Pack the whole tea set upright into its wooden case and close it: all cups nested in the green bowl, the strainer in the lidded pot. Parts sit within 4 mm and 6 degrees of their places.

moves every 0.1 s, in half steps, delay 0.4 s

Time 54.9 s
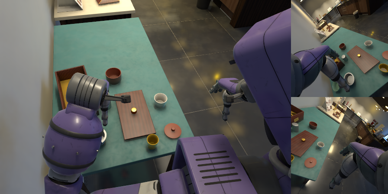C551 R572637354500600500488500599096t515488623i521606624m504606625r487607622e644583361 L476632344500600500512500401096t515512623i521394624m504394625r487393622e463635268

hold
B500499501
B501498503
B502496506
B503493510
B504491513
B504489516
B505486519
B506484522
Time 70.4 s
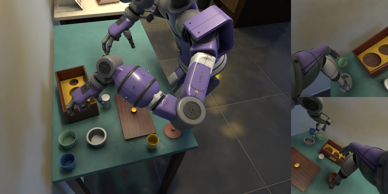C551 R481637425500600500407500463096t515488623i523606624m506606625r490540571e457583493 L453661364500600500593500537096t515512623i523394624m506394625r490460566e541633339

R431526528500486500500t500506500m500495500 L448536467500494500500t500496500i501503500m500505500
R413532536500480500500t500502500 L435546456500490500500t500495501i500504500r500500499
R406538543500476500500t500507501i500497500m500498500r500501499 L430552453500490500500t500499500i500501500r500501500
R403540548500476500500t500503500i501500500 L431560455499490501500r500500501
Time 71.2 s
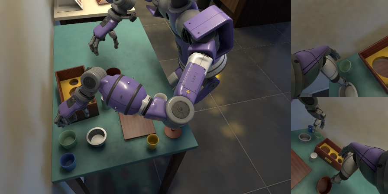C551 R460646433500600501414501448075t515502625i523591625m506593625r490540566e454598520 L437673353501600501590499544080t515500625i523405625m506405625r490460566e530638345

R433550578500476500500
R444548581500478500500 L500502497
R455546579500480500500
R467536565499484501500
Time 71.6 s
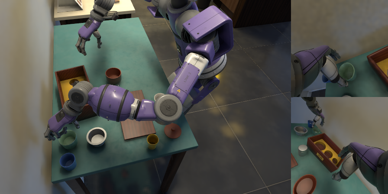C551 R443654444500600500423500436065t515509625i523588626m506590625r490541564e459605536 L430682348501600501588499548081t515501624i523405625m506405625r490460567e526641348

R478528550500490500500 L500500500
R489516529
R495506510500498500500
hold
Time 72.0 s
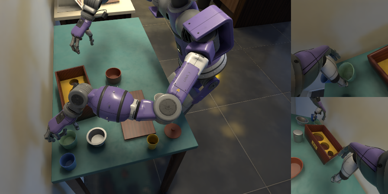C551 R431664460500600500434500425075t515502625i524592626m506591625r490541566e469611551 L430684348500600500588500548082t515501624i523405625m506405625r490460567e526641348

hold
L500502500
L500516500
L500530500
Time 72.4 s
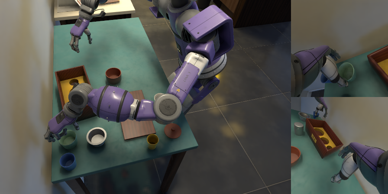C551 R428668467500600500438500421075t515502625i524592626m506591625r490541566e472613555 L430684348500600500588500548082t515501624i523405625m506405625r490460567e526641348

L499540501
L500542500
L501538501
L501526501
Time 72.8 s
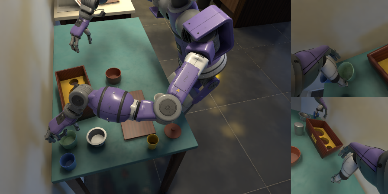C551 R428668467500600500438500421075t515502625i524592626m506591625r490541566e472613555 L430687348500600500588500548082t515501624i523405625m506405625r490460567e526642349

L500514500
hold
hold
Lt500497500i500503500m500503500
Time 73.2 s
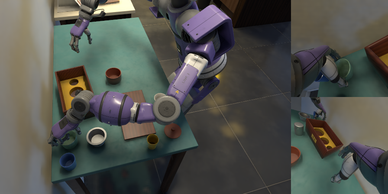C551 R428668467500600500438500421075t515502625i524592626m506591625r490541566e472613555 L430694348500600500588500548082t515501624i523405625m506405625r490460567e526645350

Lt500491500i500508500m500508500
Lt500488500i500512500m500512500
Lt500497500i501500500m501503500r500500499
Lt500495500i500501500m500501500
Lt500488500i499504500m500503499r500500497
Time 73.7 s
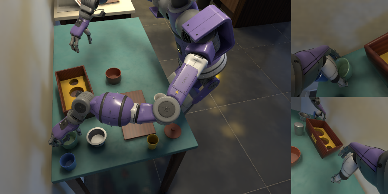C551 R428668467500600500438500421075t515502625i524592626m506591625r490541566e472613555 L430695348500600500588500548078t515499624i523407625m506407625r490460567e526645350

Lt501483499i499508500m500508499r500500497
Lr500500497
Lt501483499i500511500m500511499r500500497
Lr500500497
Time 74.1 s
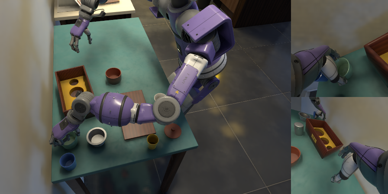C551 R428668467500600500438500421075t515502625i524592626m506591625r490541566e472613555 L430695348500600500588500548066t515493624i524412625m506412625r490460566e526645350

Lr500500497
L499498501t500482499i499509500r500499497
L500490500
L500478500
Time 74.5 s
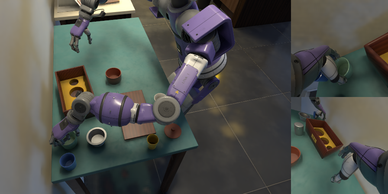C551 R428668467500600500438500421075t515502625i524592626m506591625r490541566e472613555 L430695348500600500588500548064t515492625i524413626m506413625r490460561e526645350

L500464500m500509499r500499498
L499452501
L500434500e498470489
L501422501t502482499r500499499e496464487
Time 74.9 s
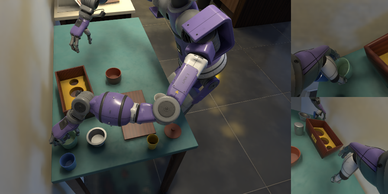C551 R428668467500600500438500421075t515502625i524592626m506591625r490541566e472613555 L430694348500600500588500548064t515492625i524413626m506414625r490459558e526645350

L500424511500504500500e495468491
L498434524500512500500e490474495
L496446552500522500500e489480500
L494452579500532500500
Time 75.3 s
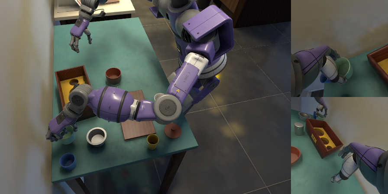C551 R428668467500600500438500421075t515502625i524592626m506591625r490541566e472613555 L429683348500600500588500548063t515492625i524413626m506414625r490458556e526641348

L492462594500538500500
L491466600500540500500
L493472602500540500500
L493476604500540500500
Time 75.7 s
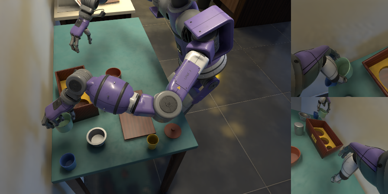C551 R428668467500600500438500421075t515502625i524592626m506591625r490541566e472613555 L429669358500600500594500535063t516492625i524413626m506414625r490457556e524635347

L493480602501540499500e466492523
L493484602501540499500e466490525
L493488604500540500500
L491496603501538501500
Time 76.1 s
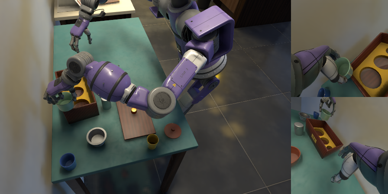C551 R428668467500600500438500421075t515502625i524592626m506591625r490541566e472613555 L427663379499600499600501507063t516492625i524413626m506414625r490457556e518634351

L492516594500536500500
L494530579500534500500
L496536549501524499500
L499534523503512500500
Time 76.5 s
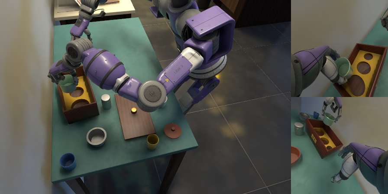C551 R428668467500600500438500421075t515502625i524592626m506591625r490541566e472613555 L426660398500600499598500482063t516492625i524413626m506414625r490457556e512633356

L501522507501504501500
L501510501
Lt500482498
hold
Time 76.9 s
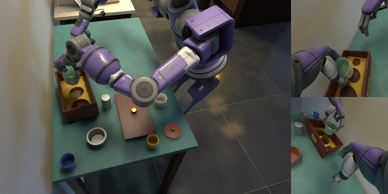C551 R428668467500600500438500421075t515502625i524592626m506591625r490541566e472613555 L424666412500600500592500462063t516492625i524413626m506414625r490457556e507636363

L500502500
L500514497501500499500
L499532496504500499500
L499550496506500497500
L497558497
